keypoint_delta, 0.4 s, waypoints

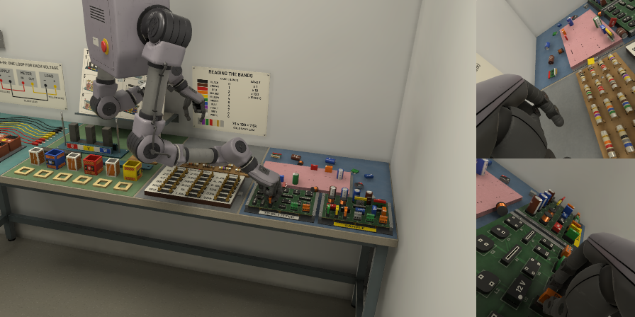R 143 810 1422, 14 99 3, 97 -13 -22, 0, tips 15 39 123, 21 54 125, 5 54 125, -12 43 56, -28 40 51. L -162 687 1872, 0 100 0, -100 0 1, 23, tips 15 -20 124, 23 -72 126, 5 -43 74, -11 -40 66, -27 -38 59. Base. Camera 844, 1 42 91, 100 -3 0

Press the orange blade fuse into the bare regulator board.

R493517499499501500499501500t507542473i498476488m500479487r500500500l500500500 L499500500495500500504500500t500500500i500500500m500500500r500500500l500500500 B500500500
